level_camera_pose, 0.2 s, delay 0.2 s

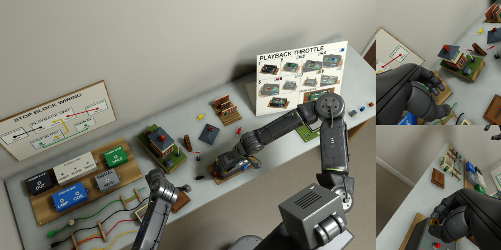R 176 1327 525, 1 100 1, -94 2 -34, 8, tips 12 29 104, 20 50 105, 5 50 104, -8 35 48, -18 34 43. L -75 1174 417, 0 100 1, 35 1 -94, 24, tips 13 -21 104, 20 -57 105, 5 -58 105, -8 -34 55, -18 -33 50. Base. Camera 2256, 2 87 49, 100 -2 0
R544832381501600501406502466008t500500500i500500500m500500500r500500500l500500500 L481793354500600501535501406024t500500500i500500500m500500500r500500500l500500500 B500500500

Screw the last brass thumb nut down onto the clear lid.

R543832382501600500412500548000t502510497i499496498m500499500r499501499l500501499 L481794355500600501535501406024r500500499
